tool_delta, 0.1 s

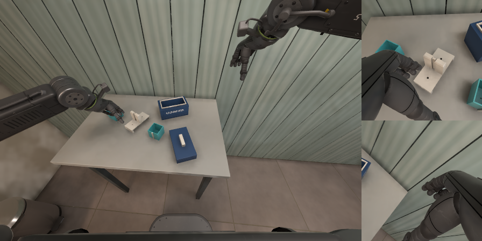R 193 188 402, 0 100 0, 0 0 100, 81, tips 13 -10 103, 18 89 104, 3 90 105, -11 90 102, -24 88 86. L -256 376 365, 50 86 -8, 40 -32 -86, 81, tips 13 10 103, 18 -89 104, 3 -90 105, -11 -90 102, -24 -88 86. Base. Camera 526, 0 74 67, 100 0 0

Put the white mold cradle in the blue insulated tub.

R500500500500500500500 L520495509508483501500 B500500500
